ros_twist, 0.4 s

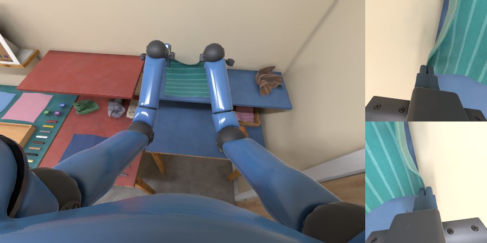R 777 -48 1243, 73 1 -68, 68 2 73, 2. L 776 154 1242, 74 -3 -68, -68 1 -74, 2. Base. Camera 99 8 1755, 51 6 -86, 11 -99 0

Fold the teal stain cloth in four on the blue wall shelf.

right_twist: {linear: {x: -0.009, y: -0.002, z: -0.004}, angular: {x: 0.00, y: 0.01, z: 0.01}}
right_gripper: {position: 0.001}
left_twist: {linear: {x: -0.009, y: 0.000, z: -0.004}, angular: {x: 0.00, y: 0.00, z: 0.00}}
left_gripper: {position: 0.000}
cmd_vel: {linear: {x: 0.000, y: 0.000}, angular: {z: 0.000}}
